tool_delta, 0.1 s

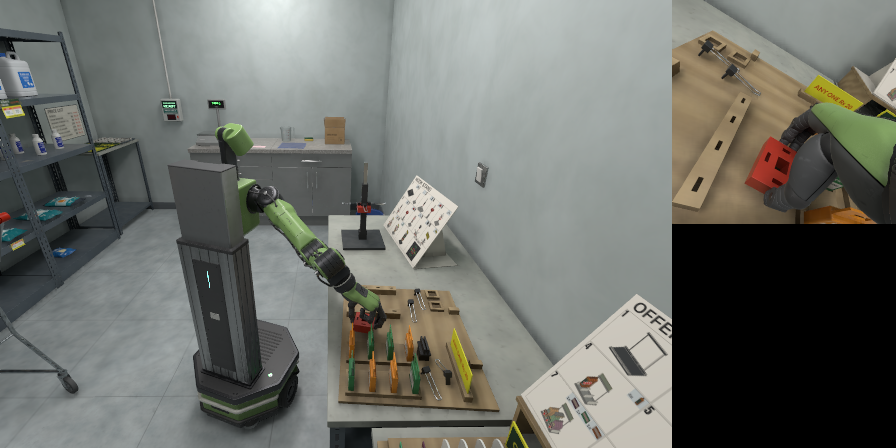R 94 676 788, 1 100 2, 97 0 -24, 52, tips 15 11 125, 24 78 125, 6 78 125, -10 41 59. Base. Camera 1579, 0 42 91, 100 -1 0

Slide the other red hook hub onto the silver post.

R500500475500500500485t503531494i499484497m500485496r500500499 B500500500
